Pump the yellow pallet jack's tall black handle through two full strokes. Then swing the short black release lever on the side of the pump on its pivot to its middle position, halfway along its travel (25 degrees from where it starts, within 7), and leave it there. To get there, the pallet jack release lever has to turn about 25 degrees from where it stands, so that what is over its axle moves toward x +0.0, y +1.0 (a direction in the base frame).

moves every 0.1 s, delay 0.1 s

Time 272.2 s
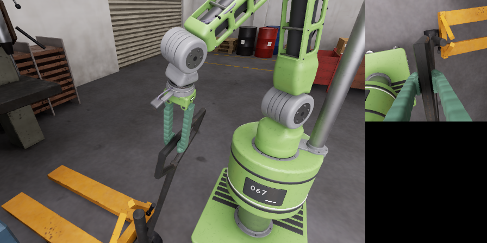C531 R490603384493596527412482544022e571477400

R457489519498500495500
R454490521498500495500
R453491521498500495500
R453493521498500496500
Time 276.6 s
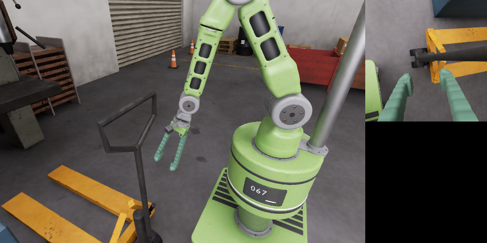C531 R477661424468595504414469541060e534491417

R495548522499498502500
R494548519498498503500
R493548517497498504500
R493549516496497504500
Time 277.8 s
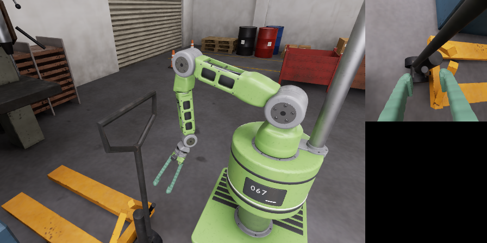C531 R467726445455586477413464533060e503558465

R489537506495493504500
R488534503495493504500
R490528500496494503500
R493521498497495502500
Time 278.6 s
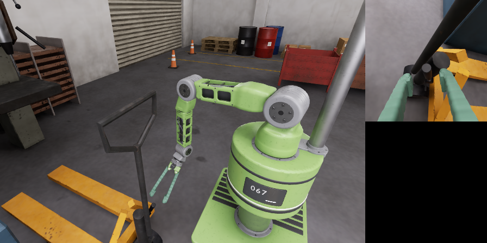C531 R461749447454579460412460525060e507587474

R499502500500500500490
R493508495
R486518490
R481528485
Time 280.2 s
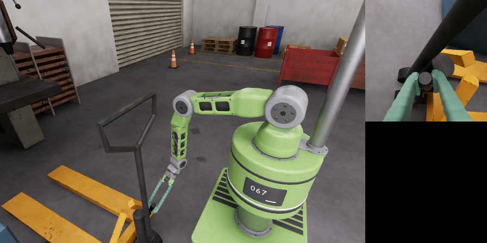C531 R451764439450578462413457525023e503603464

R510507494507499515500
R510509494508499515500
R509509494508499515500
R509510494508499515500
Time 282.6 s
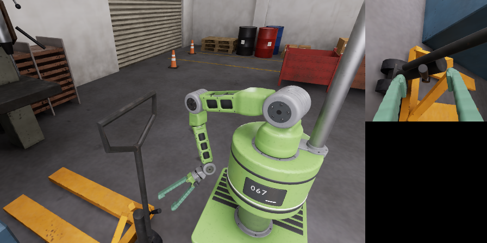C531 R473751442426562475433427513090e517606481

R506489502
R502497501
hold
hold
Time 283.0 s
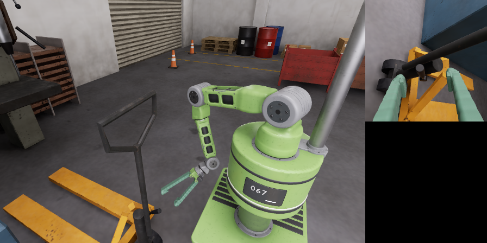C531 R477745444426562474433427513090e520601485

hold
hold
hold
hold
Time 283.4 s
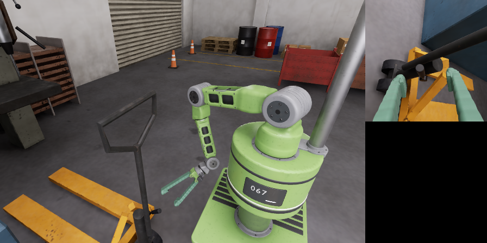C531 R477745444426562474433427513090e520601485

hold
hold
hold
hold
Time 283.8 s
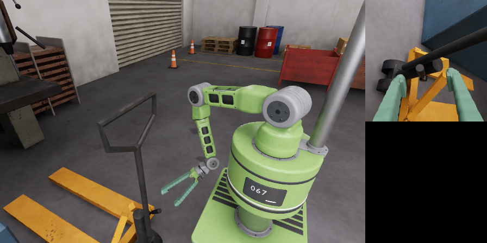C531 R477745444426562474433427513090e520601485

done
